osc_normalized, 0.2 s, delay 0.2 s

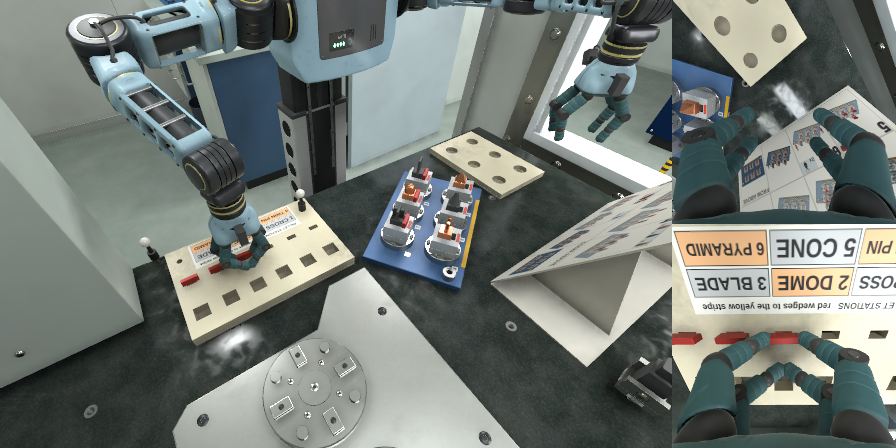R 376 -455 40, 0 0 -100, 5 100 0, 25, tips 19 -20 131, 19 21 131, -19 5 126, -19 -5 126. L 600 200 200, 0 1 -100, 66 75 1, 60, tips 19 38 131, 19 -38 131, -19 -38 131, -19 38 131. Base. Camera 819 -531 548, -59 39 -71, 57 82 -2

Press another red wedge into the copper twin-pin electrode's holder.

[0.003, 0.002, 0.188, 0.000, 0.000, 0.000, 0.81, 0.000, 0.000, 0.000, 0.000, 0.000, 0.000, 0.000, 0.000, 0.000, 0.000, 0.000, 0.000, 0.000, 0.000, 0.000, 0.000, 0.000, 0.000, -0.06, 0.000, 0.000, 0.000, 0.000, 0.000, 0.000, 0.000, 0.000, 0.000, 0.000, 0.000, 0.000, 0.000, 0.000, 0.000]
